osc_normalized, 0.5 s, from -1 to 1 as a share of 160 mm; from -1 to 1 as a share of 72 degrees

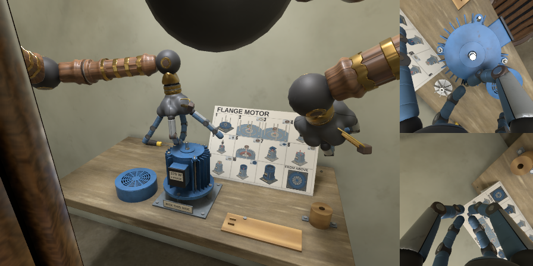R 580 -412 288, 78 -26 -57, 12 95 -27, 19, tips 0 -19 179, 19 0 178, 0 19 178, -20 0 178. L 583 57 192, -4 -13 -99, -98 -17 6, 14, tips 0 17 163, 146 0 158, 0 -16 162, -141 0 162. Base. Camera -138 -316 569, 85 35 -39, 37 -93 -2

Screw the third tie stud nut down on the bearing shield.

[0.000, 0.000, 0.000, 0.000, 0.000, 0.000, 0.80, 0.000, 0.000, 0.000, 0.000, 0.000, 0.000, 0.000, 0.000, 0.000, 0.000, 0.000, 0.000, -0.002, 0.000, -0.002, 0.000, 0.000, 0.000, 0.96, 0.000, -0.029, 0.000, 0.000, 0.000, 0.000, 0.000, 0.025, -0.001, -0.015, 0.000, -0.015, 0.000, 0.000, 0.000]
